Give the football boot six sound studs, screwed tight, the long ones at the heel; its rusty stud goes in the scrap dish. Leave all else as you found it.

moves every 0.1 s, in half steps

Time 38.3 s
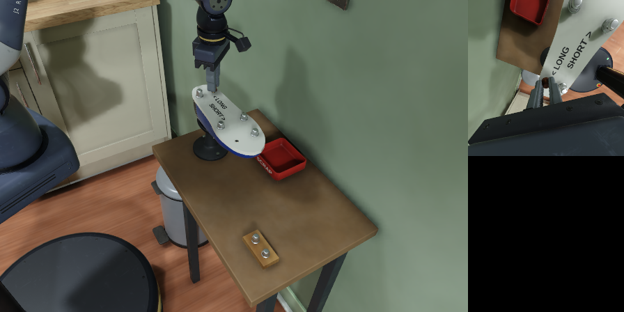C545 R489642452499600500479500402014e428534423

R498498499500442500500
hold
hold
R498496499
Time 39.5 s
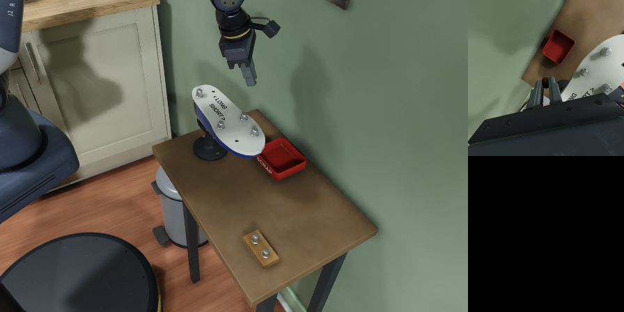C545 R516633445531595509486514402014e428533418

R591540471511518483500
R578568474506520492500
R555590480496520502500
R537604484488520505500
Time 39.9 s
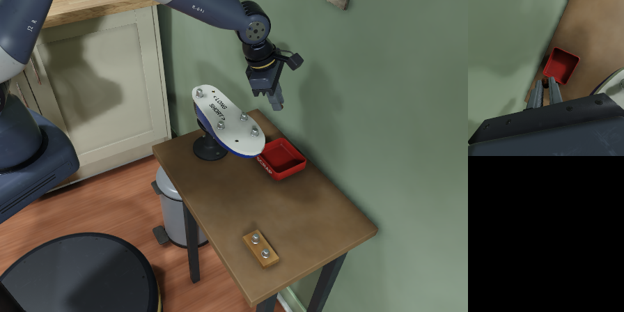C545 R531649440534594505472515405014e442544418

R517598488481520505500
R509590489476518504500
R502574494479514501500
R499564494483510499500
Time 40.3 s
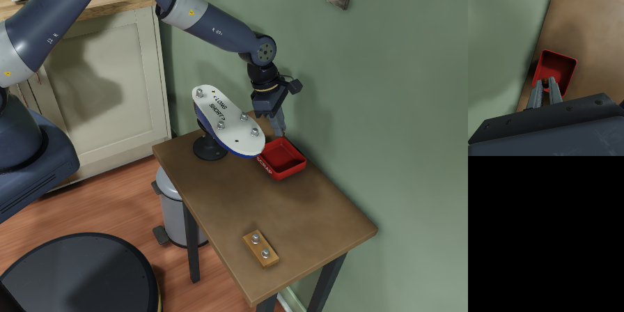C545 R534667439532594486460500408014e452558425

R498546496490506497500
R498532499
R498514499
hold
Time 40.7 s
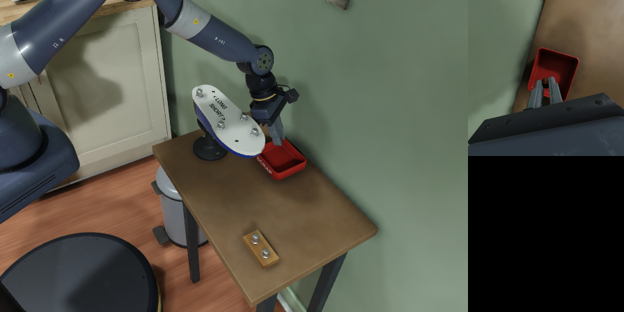C545 R534673438533593483459498409014e455563427

hold
hold
R498516499500502500500
R497534500
R497540500
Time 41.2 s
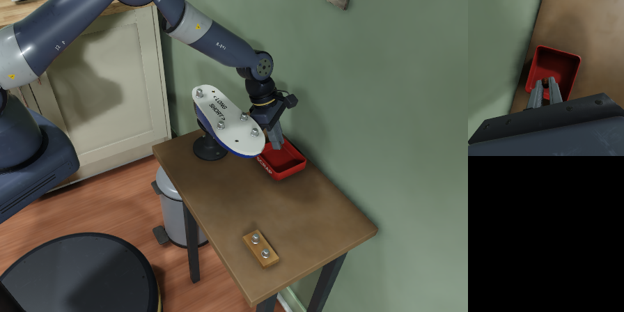C545 R534678438533593482458498409014e456565427

R497534500
R498526499
R498518499
R498510499
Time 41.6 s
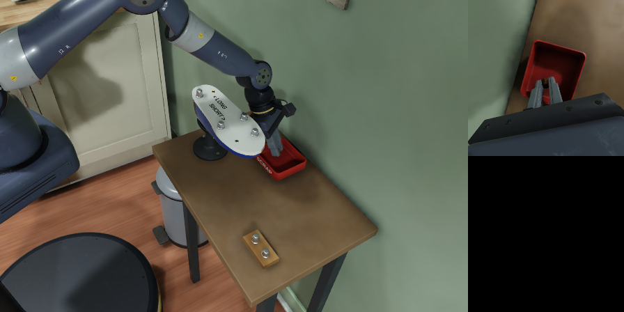C545 R534684438533593482458498409014e458569428

R498504499500500500512
hold
hold
hold
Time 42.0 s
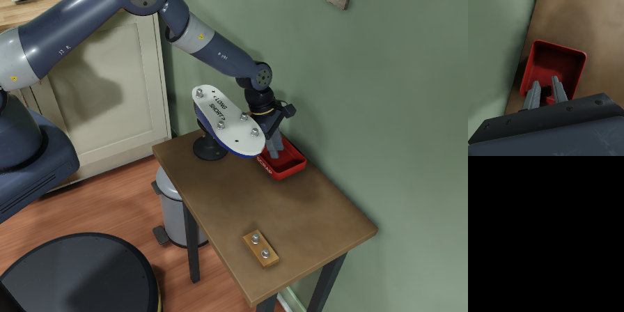C545 R534684438533593482458498409026e458570428

hold
hold
hold
R498476499
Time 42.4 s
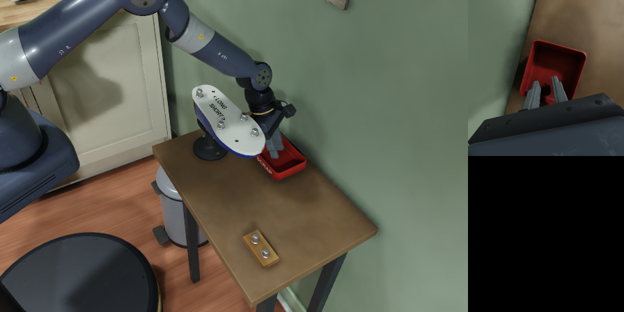C545 R534684438533593482458497409026e458570428

R498452499
R497426500
R497408500
R498392499
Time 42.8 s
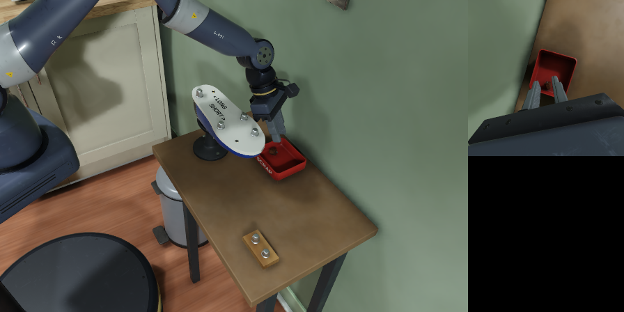C545 R533667438533593482458498409026e453561427

R499384494
R496380486503502500500
R493388477508504496500
R490398458519506490500
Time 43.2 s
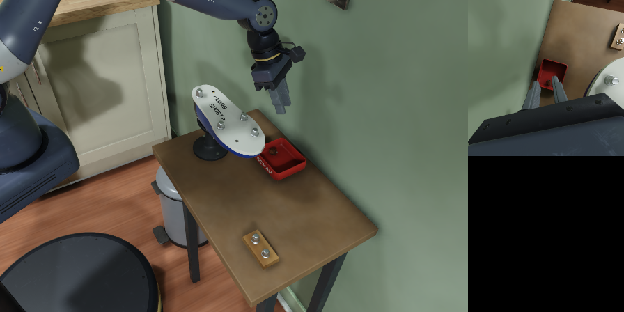C545 R533642435535593486456503410026e444547422

R488414441528508484500
R485438421528510479500
R482462405526512475500
R480488395518516478500
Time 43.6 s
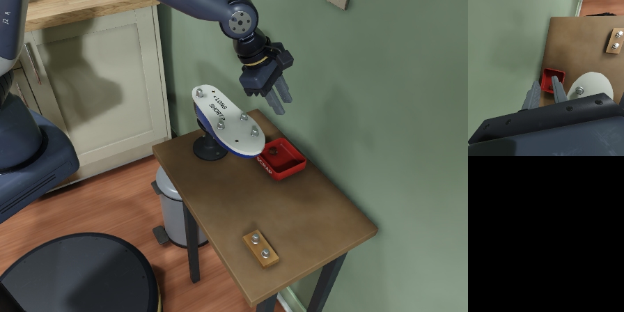C545 R530630416549587502452529417026e432534409

R476508387511520483500
R476526390505522491500
R475536389501524498500
R474548396501524506500
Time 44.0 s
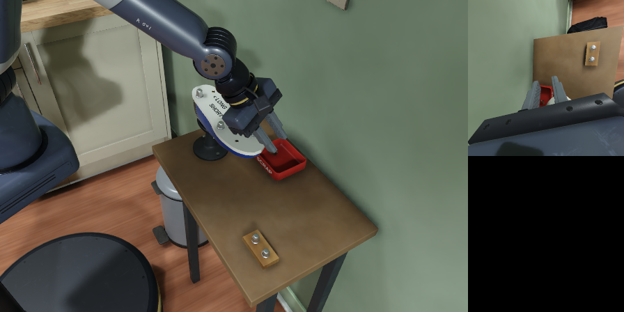C545 R525637392553585496440534427026e429532399

R473558403501522514500
R474566414504520527500
R474570430505518538500
R476574447509516543500
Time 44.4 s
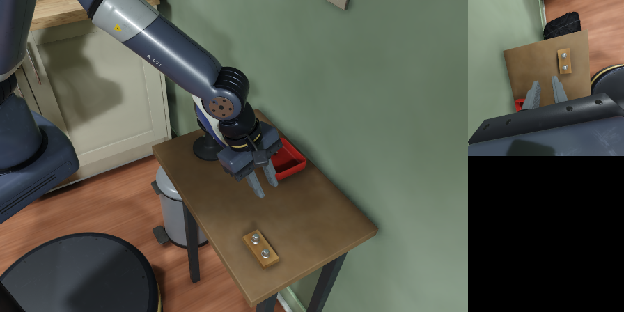C545 R520651375532594493424521438026e437539391

R479574459509514543500
R482576472510512539500
R484574482509510533500
R488566490507508523500
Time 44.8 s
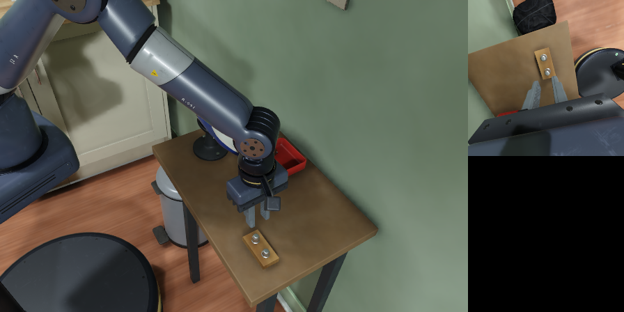C545 R517666370507600497417504445026e450553385

R494558495504506514500
R496542499502504507500
R497530500
hold
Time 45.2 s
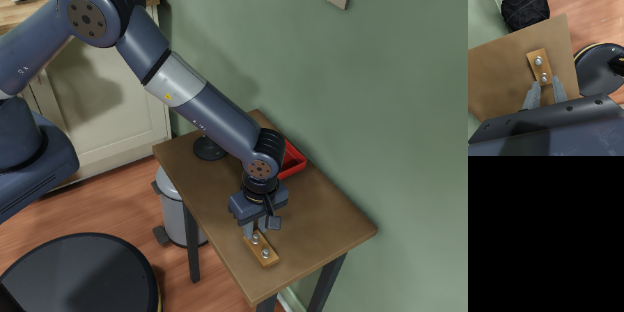C545 R516677369499600499415499448026e455561383

R500502500
hold
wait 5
R500502503500498500500
R502508507
